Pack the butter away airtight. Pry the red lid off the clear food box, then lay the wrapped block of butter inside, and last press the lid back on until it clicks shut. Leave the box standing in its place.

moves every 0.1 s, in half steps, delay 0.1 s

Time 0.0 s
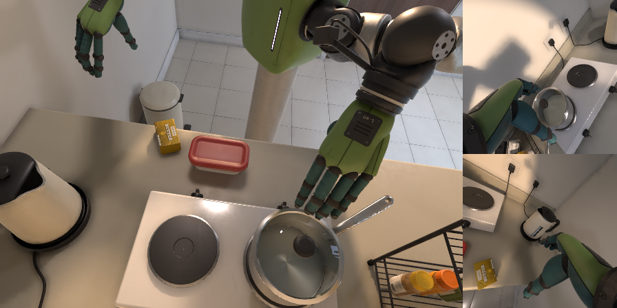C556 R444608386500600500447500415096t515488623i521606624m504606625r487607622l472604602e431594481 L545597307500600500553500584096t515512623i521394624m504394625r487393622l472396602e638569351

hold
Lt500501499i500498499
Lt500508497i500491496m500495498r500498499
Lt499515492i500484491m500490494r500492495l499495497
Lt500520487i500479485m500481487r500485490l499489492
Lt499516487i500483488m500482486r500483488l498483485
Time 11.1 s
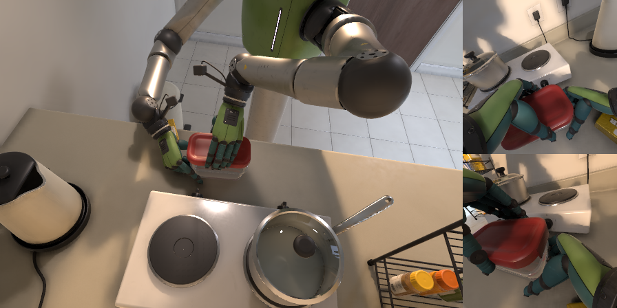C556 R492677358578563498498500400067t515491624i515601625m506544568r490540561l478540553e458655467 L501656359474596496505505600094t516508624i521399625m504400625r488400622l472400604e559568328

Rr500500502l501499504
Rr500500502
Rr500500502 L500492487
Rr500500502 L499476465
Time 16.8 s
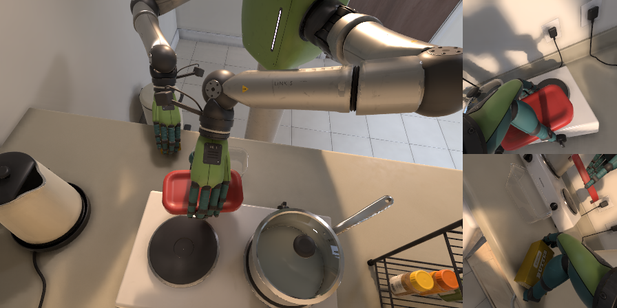C556 R467674382480598493531500405096t515487621i521605623m504611622r488613618l471611598e438637486 L493637318478597493493505600094t515509624i520400625m504401626r488401622l472395601e580564328

Rt500493498i500505499m500500501r500498501l500494504
Rt500503502i500497502m500493503r500493503l501490506
Rt500509505i500490504m500489504r500489503l501488507
Rt500511504i500489503m500489502r500489502
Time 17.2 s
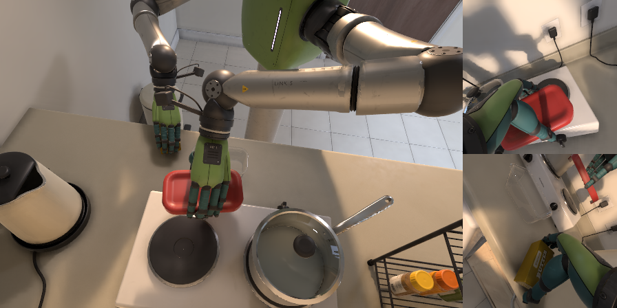C556 R467674382480598493531500405096t515482620i521609622m504610623r488610619l472605602e438637486 L493637318478597493493505600094t515509624i521400625m504401626r487401622l472395601e580564328

Rt500510503i500502500m500490501r500490501
Rt500502500i500502500m500498500r500496500l500501500
Rt500512503i500495502m500497500
Rt500521505i500485504m500495500r500497501
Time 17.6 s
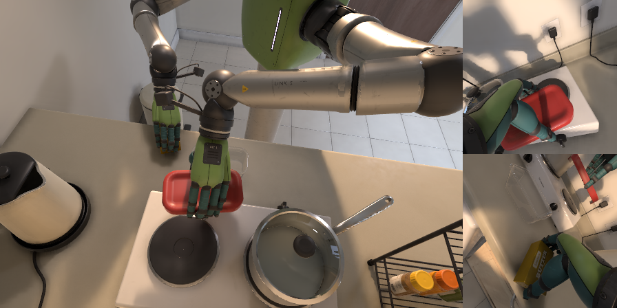C556 R467674382480598493531500405096t515487622i521608623m504601625r488600621l472597606e438637486 L493637318478597493493505600094t515509624i521400625m504401626r487401622l472395601e580564328

Rt500527505i500483504m500493500r500496501
Rt499527505i500486504
Ri500488503r500496501
hold
Ri500486504r500497501
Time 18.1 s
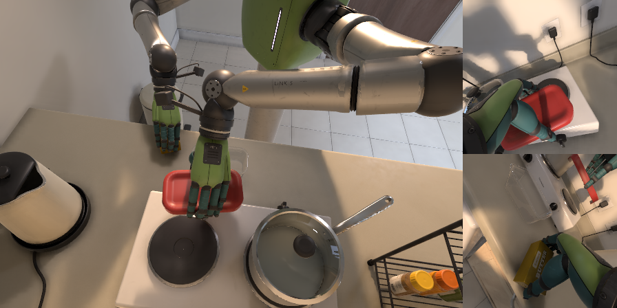C556 R467674382480598493531500405096t515486622i521607624m504600625r488600622l473597606e438636486 L493637318478597493493505600094t515509624i521400625m504401626r487401622l472395601e580564328

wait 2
R498478488r500499500
R500452473500498500500
R512430458500488500500i499485504e495456451
R526426456500476500500
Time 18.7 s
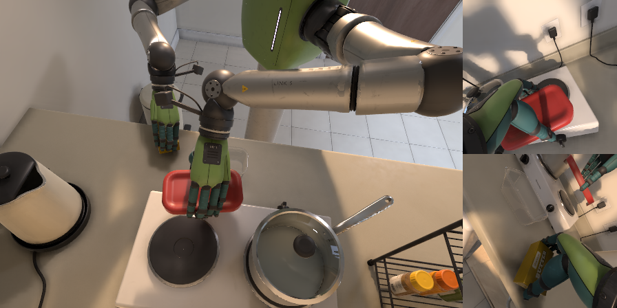C556 R467671380480598493531500405096t515486622i521606624m504600625r488600622l473597606e438634483 L492637318478597493493505600094t515509624i521400625m504401626r487401622l472395601e580564328

R536440461500470500500
R541460470498466501500i499487503
R543474476498462501500
R541482478500462500500
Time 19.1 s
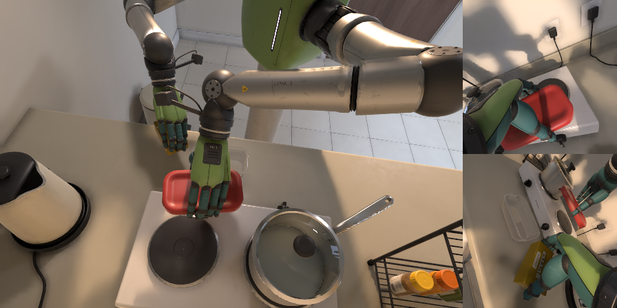C556 R473657372482598490548500412096t514486622i521606624m504600625r488601622l473597606e438626472 L493637318478597493493505600094t515509624i521400625m504401626r487401622l472395601e580564328

R542484480500464500500
R541488483500464500500
R541490485499462498500
R541494485499464498500
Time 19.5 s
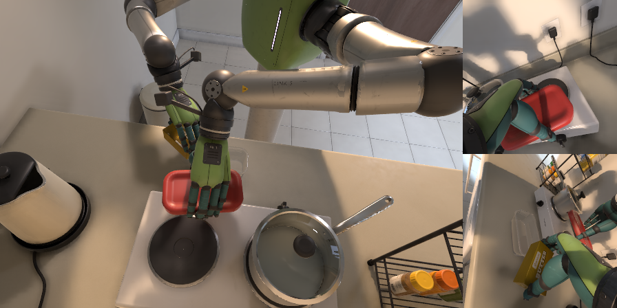C556 R484653366486598485574500432096t514486622i521607624m504600625r488601622l473597606e441625464 L493637318478597493493505600094t515509624i521400625m504401626r487401622l472395601e580564328

R542496487500464500500
R543496488500464500500
R543498488500464500500
R541500489500464500500
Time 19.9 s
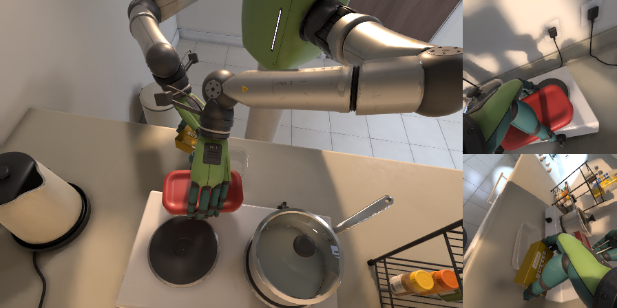C556 R492653363490598482588500452096t514486622i521607624m504600625r487601622l473597606e446625456 L493637318478597493493505600094t515509624i521400625m504401626r487401622l472395601e580564328

R541500489500464500500e524488463
R541502489500464500500e518470465
R537502490500468500500e515464468
R529502493500474500500t501528505i499485504e513468475
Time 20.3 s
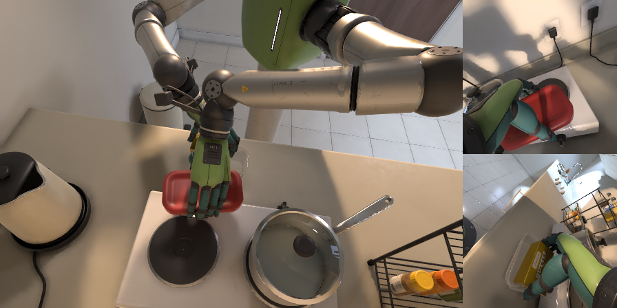C556 R502653360496598480598500482096t514486622i521607624m504600625r488601622l473597606e451622447 L493637318478597493493505600094t515509624i521400625m504401626r487401622l472395601e580564328

R516500497500484500500e506476486
R506498498e499482496
Re497490499
hold
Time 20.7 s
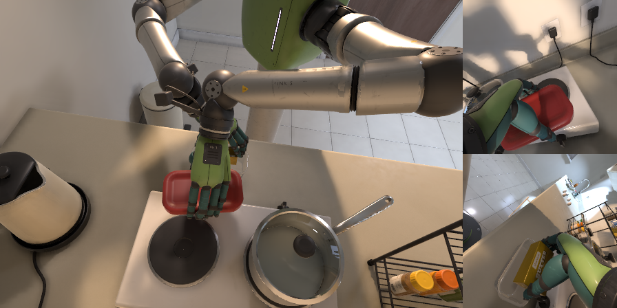C556 R506653359499598480600500495096t514486622i521607624m504600625r488600622l473597606e452616443 L493637318478597493493505600094t515509624i521400625m504401626r487401622l472395601e580564328

hold
R501514504498500501500e494496506
R500530506e490494509
R499534504e494502508
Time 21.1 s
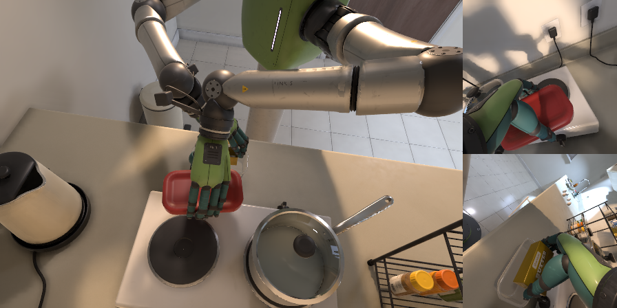C556 R507654359499598479600500495096t514486622i521607624m504600625r487600622l473597606e452615444 L493637318478597494493505600094t515509624i521400625m504401626r487401622l472395601e580564328

R501532502e499512504
R501536502e501518504
R500542500e503522503
R500542500e505524503
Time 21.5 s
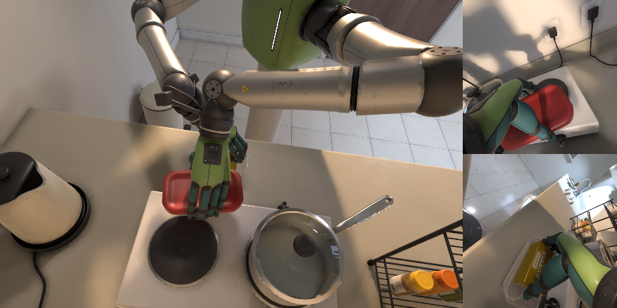C556 R507663360499598479600500495096t515486622i521607624m504600625r487600622l473597606e452618445 L493637318478597494493505600094t515509624i521400625m504401626r487401622l472395601e580564328

R500536500e503520503
R500530500e503516503
R500524500t501520505i499489504m500496501l500501500e503512501
R500512500t500507502i500496501m500499500r500499500
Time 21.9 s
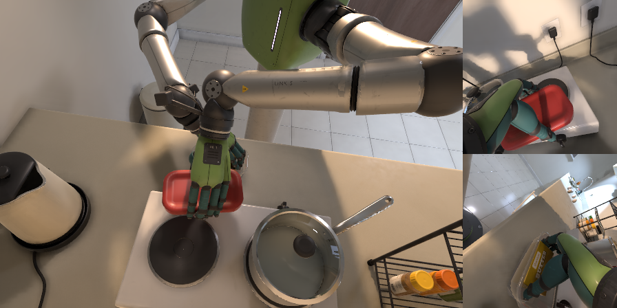C556 R507671360499598479600500495096t515486622i521607624m504600625r487600622l473597606e453622445 L493637318478597493493505600094t515509624i521400625m504401626r487401622l472395601e580564328

Rt500499500i500501500m500501500r500501500 Lt501458502i499527502m500513501r502508501
Rt500499499i500503499m500501500r500501500
Rr500501500l500501500
hold
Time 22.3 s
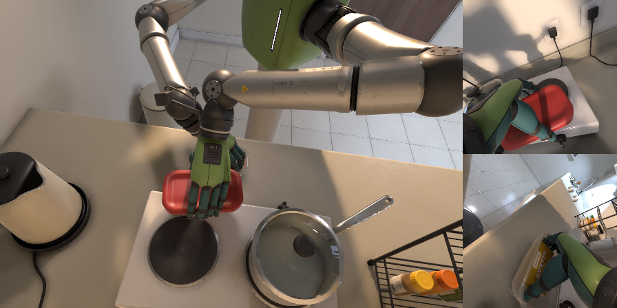C556 R507673360499598479600500495096t514484622i521608623m504602625r487602622l472598606e453623445 L493637318478597494493505600094t515509624i521400625m504401626r488401622l472395601e580564328

hold
R500494500i501502499m500501500r500502500l500502499
R500484500
R500470500
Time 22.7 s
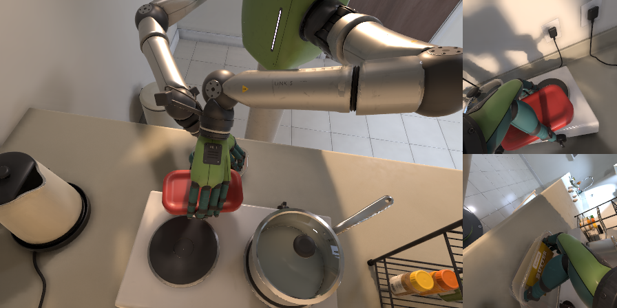C556 R507672360499598479600500495096t514484621i520609623m504602625r487602622l473598606e453623445 L493637318478597494493505600094t516509624i521400625m504401626r488401622l472395601e580564328

R500454500t500500501i500502499m500503500r500503500l500502499
R498436501t500501501i500501500m500506499r500505499l500506497
R490426503500502500500t501501501l500505497e484446503
R462436512500510500500l499505497e469446522
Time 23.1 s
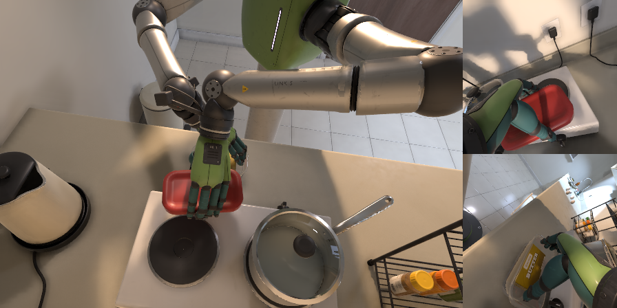C556 R506662360499598479600500495096t514484622i521607624m504605625r487606621l473601604e452618445 L493637318478597494493505600094t516509624i521400625m504401626r488401622l472395601e580564328

R431452520500520500500e458464545 L501502504
R412468526499526498500e454482559 L507512523501502497500
R406480528500528500500i500499500e456488565 L518522544501506496500
R404488529500528500500e461490563 L524528562501508496500
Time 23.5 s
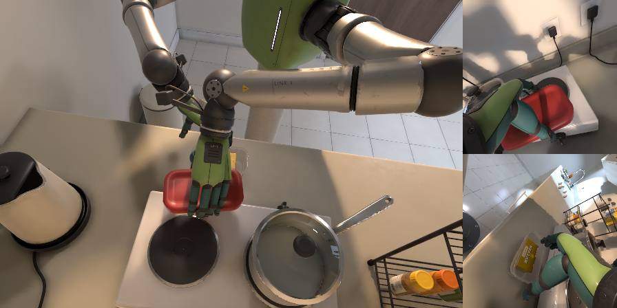C556 R496652363496598479599500484096t515485622i521609623m504608624r487608621l472605602e443609454 L493638319478597494494505600094t516509624i521400625m504401626r488401622l472395601e580564328

R402488527500528500500 L527534571501508496500
R400488528500528500500 L528536575503510495500
R410488527500526500500 L527534571503510495500e484508497
R429490521500520500500 L523528560
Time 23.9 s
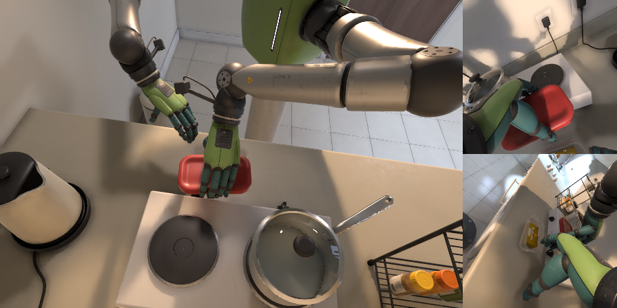C556 R472648371492598480592500461096t515485622i521607623m504608624r487608621l472605602e436608468 L499646335481598496501504600094t516509624i521400625m504401626r488401622l472395601e578564327

R450494514500514500500 L516520543501504497500
R475498508503508501500 L510512524501504497500
R490500503 L506506511
Lt499458502m501513500r500508501
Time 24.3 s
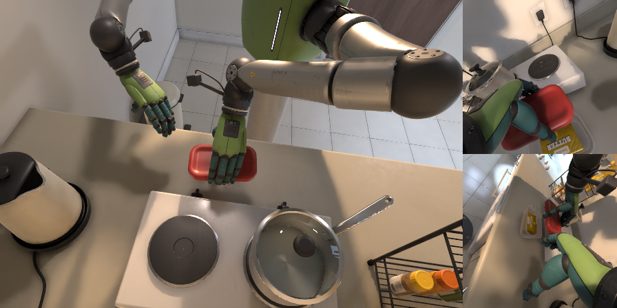C556 R460647374490598481587500451096t515485622i521607623m504608624r487608621l472605602e433607475 L504650345483598497505504600094t516509624i521400625m504401626r488401622l472395601e575565327

R500500500
hold
hold
L493508523499502498500
L486518547499502496500
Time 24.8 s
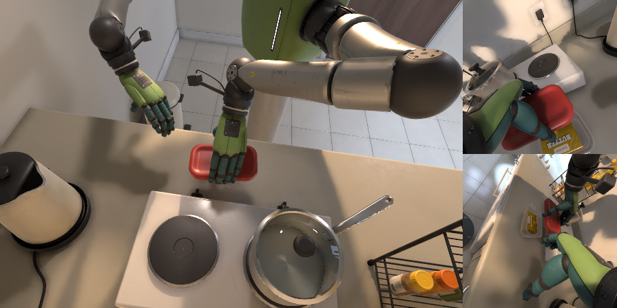C556 R460647374489598482587500450096t515485622i521607623m504608624r487608621l472605602e433607475 L504650345483599498505503600094t515509624i521400625m504401626r487401622l472395601e574565327

L480528555499502496500
L482534548499502496500
L487534531499502496500
L492534515
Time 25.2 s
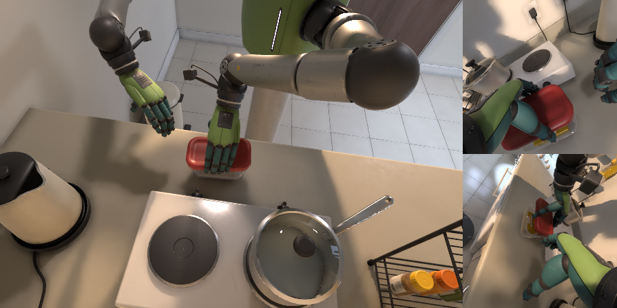C556 R460647374489598482587500451096t515485622i521607623m504608624r487608621l472605602e433607475 L501656356486599497507504600094t515509624i521400625m504401626r487401622l472395601e558565330

L497526503
L500518500
L510508499504500501500
L518504496509500501500
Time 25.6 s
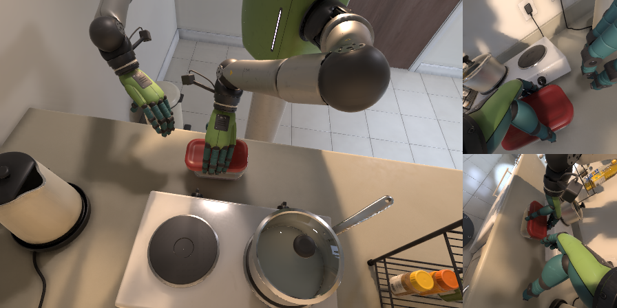C556 R460647374489598482587500451096t515485622i521607623m504608624r487608621l472605602e433607475 L500662358487599496507505600094t515509624i521400625m504401626r487401622l472395601e552568331

L515504495514500504500
L510508499517500507500
L507508502513500508500
L504504507506500506500
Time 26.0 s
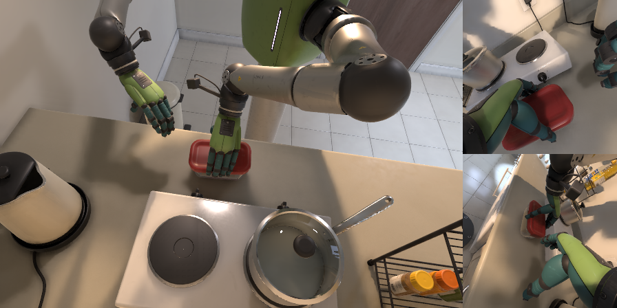C556 R460647374489598482587500451096t515485622i521607623m504608624r487608621l472605602e433607475 L502663357484598506507495600094t516509624i521400625m504401626r487401622l472395601e561570327

L502502512
L500502515
L502504512492500502500
L502506508486498502500
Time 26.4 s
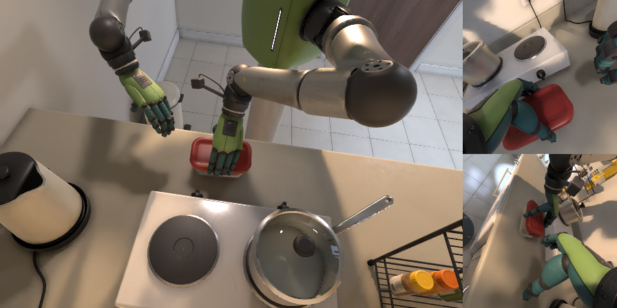C556 R460647374489598482587500451096t515485622i521607623m504608624r487608621l472605602e433607475 L503664359481598509507493599094t515509624i521400625m504401626r487401622l472395601e561571327

L500508506484498501500
L499510504484500501500
L501506502489500499500
L500502500496500499500
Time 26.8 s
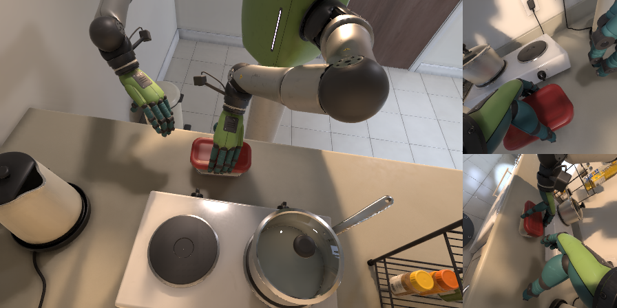C556 R460647374489598482587500451096t515485622i521607623m504608624r487608621l472605602e433607475 L503665360479598498506503600094t515509624i520400625m504401626r487401622l472395601e552572329

hold
hold
L500506500
L500510500
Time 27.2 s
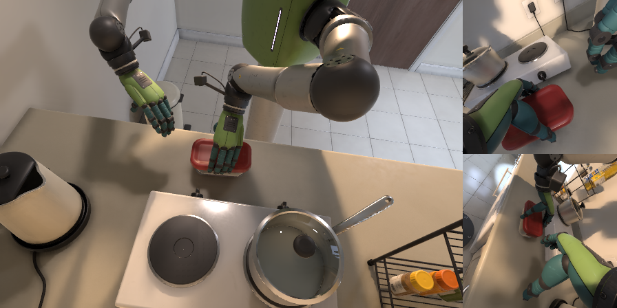C556 R460647374489598482587500451096t515485622i521607623m504608624r487608621l472605602e433607475 L503666360479598495507506600094t515509624i521400625m504401626r487401622l472395601e550572330

L500512500
L500514500
L500518500
L502520499
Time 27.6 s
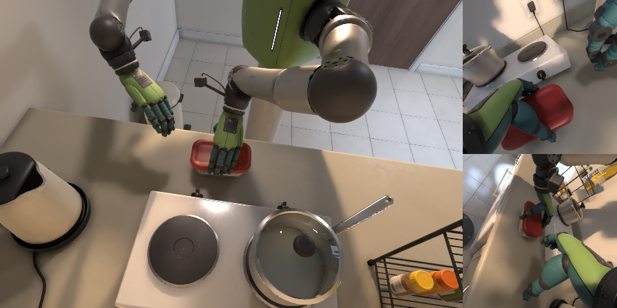C556 R460647374489598482587500451096t515485622i521607623m504608624r487608621l472605602e433607475 L503667361478598495507507600094t515509624i521400625m504401626r487401622l472395601e549573330

L502520499t501451501i500525503m500512500r500505500e486506502
hold
hold
hold
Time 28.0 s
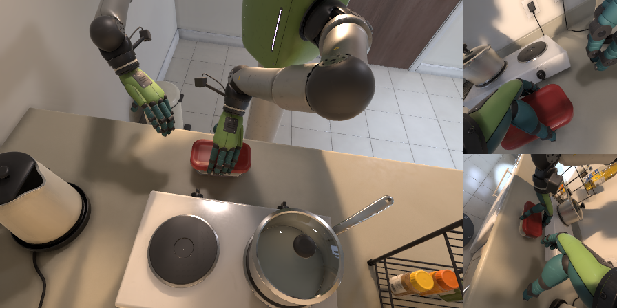C556 R460646375489598482587500451096t515485622i521607623m504608624r487608621l472605602e433607475 L503667361478597495507507600094t516508624i521398625m504400626r487400621l472395601e549572330

L499510498
L499502498t500464502i499520503m500510500r500506501e506510494
L501502497t500488502i500507501m500503500r500502500
Lt500501500i500499500m500499500r500499500
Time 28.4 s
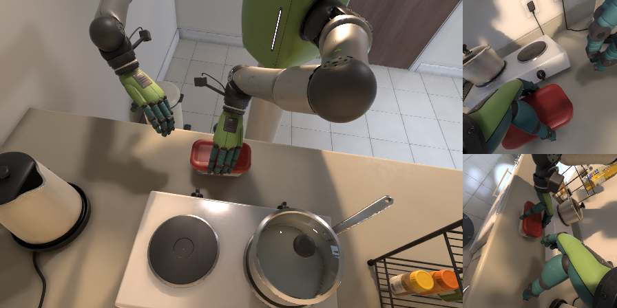C556 R460647374489598482587500451096t515485622i521607623m504608624r487608621l472605602e433607475 L503667361479598496507506600094t516508624i521398625m504399626r487399621l472395601e549573330

Lt500501500m500499500l500498499
Lt500501500i500499500m500498500r500498500l500497498
Lt499500500i500499500m500498500r500497500l500497498
Lt499503499i500496499m500495499r500493499l500495496
Lt499510494i500490494m500489495r500488496l500491493
